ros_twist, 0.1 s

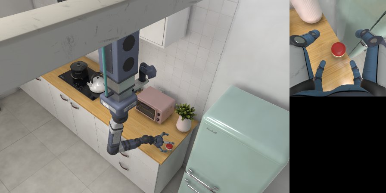R 376 -168 112, 75 -34 -57, -66 -48 -58, 121, tips 0 -69 147, 68 0 147, 0 69 147, -69 0 147. Base. Camera -688 -766 1680, 58 48 -66, 67 -74 6

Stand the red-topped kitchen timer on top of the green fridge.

twist: {linear: {x: 0.063, y: -0.033, z: -0.081}, angular: {x: 0.00, y: 0.00, z: 0.00}}
gripper: {position: 0.119}
thumb: {thumb_x: 0.000, thumb_y: 0.032, thumb_z: -0.003}
index: {index_x: 0.000, index_y: 0.000, index_z: 0.000}
middle: {middle_x: 0.000, middle_y: -0.015, middle_z: 0.001}
ring: {ring_x: 0.015, ring_y: 0.000, ring_z: 0.001}
cmd_vel: {linear: {x: 0.000, y: 0.000}, angular: {z: 0.00}}
